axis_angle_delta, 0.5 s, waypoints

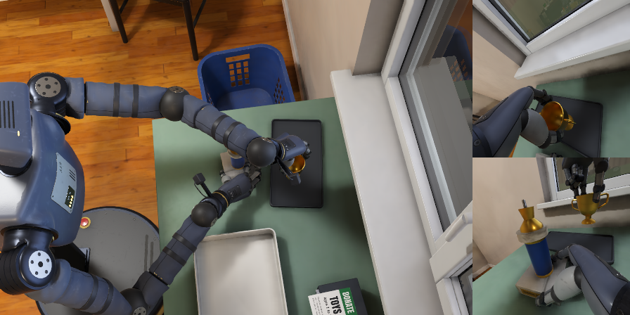R 543 156 25, -2 78 -63, 97 18 19, 81, tips 15 0 126, 23 89 128, 3 105 126, -13 103 121, -28 99 105. L 704 102 161, 0 0 -100, -77 -64 -1, 50, tips 16 -15 124, 24 -81 125, 6 -80 125, -9 -41 57, -21 -40 52. Base. Camera 590 -575 1607, -3 44 -90, 100 -3 -4

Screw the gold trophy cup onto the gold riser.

right position: 0.1 0.0 -0.1; rotation: -0.69 0.70 -0.15 0.8; gripper: 6.7; thumb: 0.0 3.7 -0.1; index: -0.5 -0.5 0.0; middle: 0.3 -2.0 0.1; ring: 0.4 -1.5 0.2; little: 0.1 0.0 0.0
left position: 0.0 0.0 0.5; rotation: 0.09 0.97 0.21 0.1; gripper: 3.6; thumb: 0.2 -3.2 -0.8; index: -0.2 1.6 -0.2; middle: 0.0 1.7 -0.4; ring: -0.1 -0.2 -0.1; little: 0.0 -0.2 -0.2
base: 0.0 0.0 0.0
